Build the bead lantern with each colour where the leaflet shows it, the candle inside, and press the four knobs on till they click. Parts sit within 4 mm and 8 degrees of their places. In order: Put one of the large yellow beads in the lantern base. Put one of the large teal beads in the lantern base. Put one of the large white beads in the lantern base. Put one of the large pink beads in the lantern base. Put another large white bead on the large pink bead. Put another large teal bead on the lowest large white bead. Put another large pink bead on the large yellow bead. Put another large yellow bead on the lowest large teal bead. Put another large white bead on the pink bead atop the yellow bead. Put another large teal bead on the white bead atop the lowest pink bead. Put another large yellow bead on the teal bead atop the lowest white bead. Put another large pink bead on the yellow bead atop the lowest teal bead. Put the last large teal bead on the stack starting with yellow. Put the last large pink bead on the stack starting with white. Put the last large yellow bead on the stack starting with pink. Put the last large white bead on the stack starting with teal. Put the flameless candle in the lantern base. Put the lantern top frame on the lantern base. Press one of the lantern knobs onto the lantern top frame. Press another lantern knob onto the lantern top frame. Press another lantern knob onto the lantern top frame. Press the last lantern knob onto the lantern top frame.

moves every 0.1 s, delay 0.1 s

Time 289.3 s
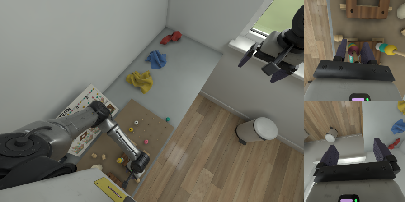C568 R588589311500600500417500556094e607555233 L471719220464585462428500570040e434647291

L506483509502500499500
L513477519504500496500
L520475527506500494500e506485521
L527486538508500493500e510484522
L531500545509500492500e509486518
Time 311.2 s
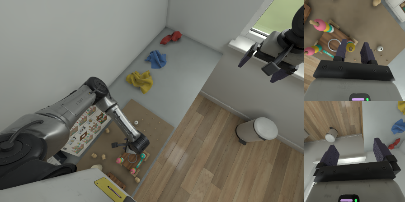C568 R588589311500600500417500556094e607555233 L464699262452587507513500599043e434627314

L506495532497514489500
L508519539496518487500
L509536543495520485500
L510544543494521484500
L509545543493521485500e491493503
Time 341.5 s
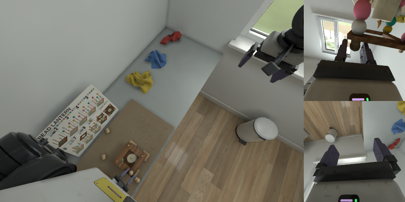C568 R587589311500600500417500556094e607555233 L474700224567526569428499570036e391649241

hold
L500492499499498501503
L500483499498495502500
L500478498494488505500e496497487
L501479496490481507500
L503489493486475508500
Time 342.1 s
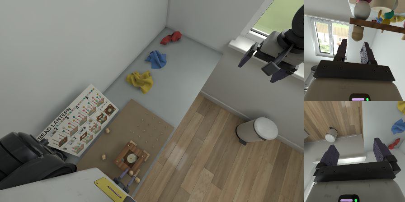C568 R588589311500600500417500556094e607555233 L474692223552537577417499556039e389648235

L502501492483470509500
L502509491481468507500
L502514490479468505500e524502460
L502515489479468502500
L503515488479468500500
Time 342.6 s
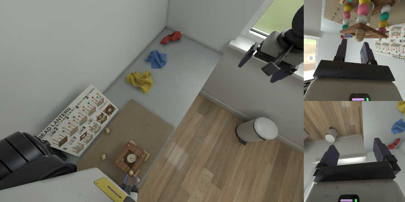C568 R588589311500600500417500556094e607555233 L475696219505566575400500507039e397649216

L504521487479468497500
L505527487480468495500
L506536487480468492500e519498482
L507544487481468489500e517500488
L507546488483469488500e515500492
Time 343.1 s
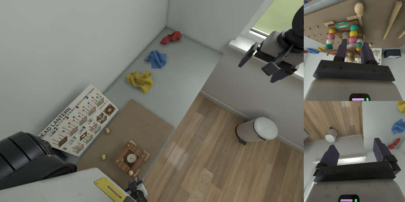C568 R588589311500600500417500556094e607555233 L478711212478590537414500448039e409647200

L507543488486472488500e512500494
L506533492490479489500e507501497
L505521495494487492500e503501499
L502509497497494496500e501500500
hold
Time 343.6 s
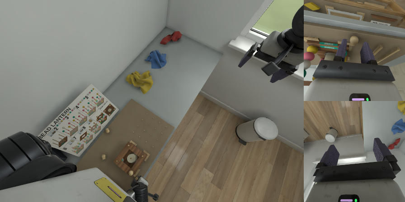C568 R588589311500600500417500556094e607555233 L481729207485598510442500419039e415648197

hold
hold
L500508500
L501515501
L501517501
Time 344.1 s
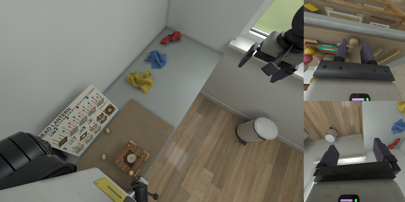C568 R587589311500600500417500556094e607555233 L481733207486598510442500418039e416648198

L500515500500500500479
L500512500
L500507500
L500503500
hold
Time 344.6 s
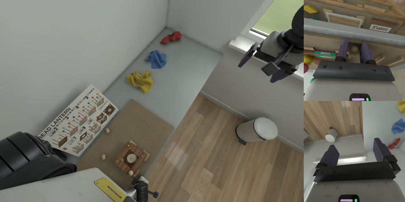C568 R587589311500600500417500556094e607555233 L481738207486598510442500418026e419650200

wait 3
L500500500500500500492
hold
hold
L500491500
L500480500e490496497
L500465501499501498500e483493495
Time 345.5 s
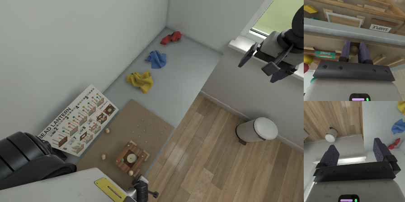C568 R588589311500600500417500556094e607555233 L482737207486598510442500418024e418649199

L501453504497503496500e478490494
L502447507495505493500e474491498
L504447512492508490500e473494506
L505453519487512486500e473500520
L507459523481516482500e474505534
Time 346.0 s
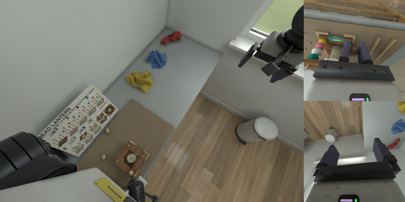C568 R587589311500600500417500556094e607555233 L483712210497600503436500423024e406645198

L508467527477518480500e478510547
L508475527475519479500e484512555
L507485527473520481500
L505493527472519484500
L505498528471519486500
